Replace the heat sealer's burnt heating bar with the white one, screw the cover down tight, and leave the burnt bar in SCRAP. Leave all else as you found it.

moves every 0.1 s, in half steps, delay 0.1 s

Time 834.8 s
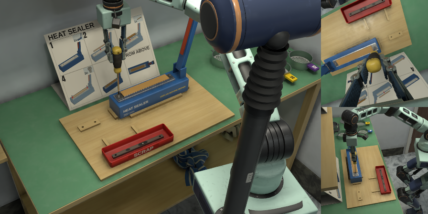C542 R470697534500600500409500458031e550647501

hold
hold
R501510498499542497500
R501510498499584497500
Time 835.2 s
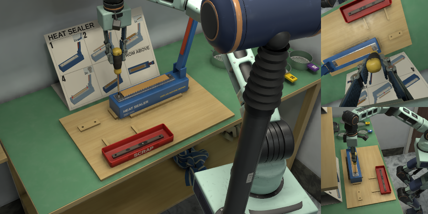C542 R470698534499600501409499459031e551647501

R501508498499606497500e499490491
R503508499498616499500e498490493
R503508497498618499500e499486491
R501508496498618499500e496484488
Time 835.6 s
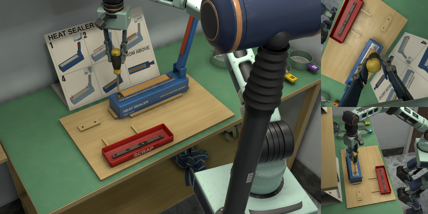C542 R471699534499600501405499531031e551644499

R499508496499620497500e492484487
R499508496499620497500e490486486
R499508496498620499500e492486487
R499508497498620499500e490486486
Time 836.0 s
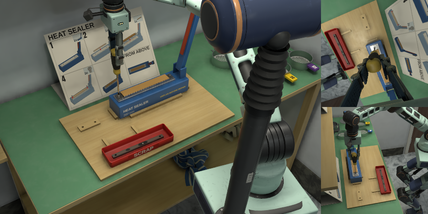C542 R471699533499600501464499593031e550640496

R499508497496620499500e486486485
R497508497496618499500e486488485
R497508497498620499500e486490485
R497508497499618497500e486490485
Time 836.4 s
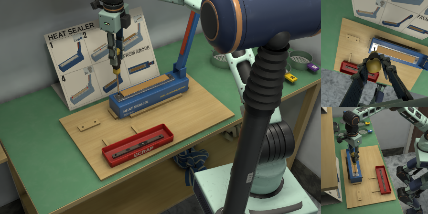C542 R470699533499600501551500586031e549636492

R498508499498620499500e488492487
R498508499498618499500e488492487
R497508501498620499500
R497508501498620499500
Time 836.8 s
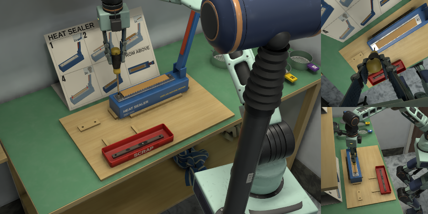C542 R470699533499600501599500514031e546633489

R497508501498618499500
R500508500500618500500e489492488
R500508500501612498500
R499506502498598499500
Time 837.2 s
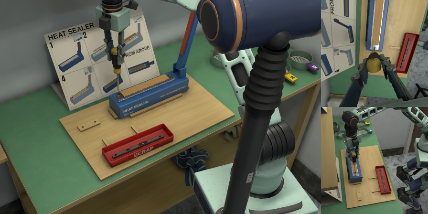C542 R470699533499600500581500441031e543631485

R499496502498558499500
R501486498501514498500
R499484497501462498500
R499492497500420500500
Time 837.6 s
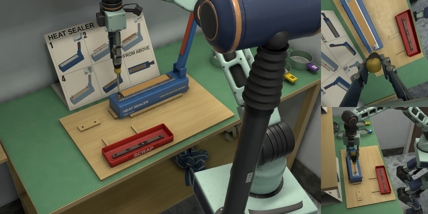C542 R470698534500600500537500407031e542630483

R501502498498398499500e513508517
R501500496497386501500
R501498498497384501500
R501500498500384500500
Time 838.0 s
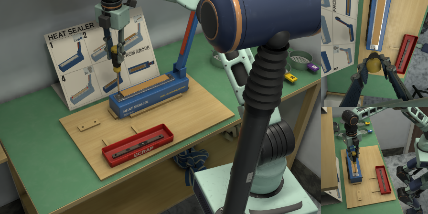C542 R469697533500600500589500455031e544631486

R501500498500382500500e511514517
R503500499500382500500
R504500501498382499500
R503500499498382499500
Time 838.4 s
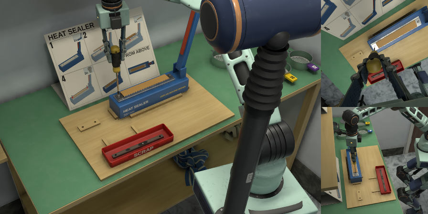C542 R470697533500600500591500540031e546634489

R502500501500382500500e512516519
R504500501500382500500
R504500501498382499500
R502500501498382499500
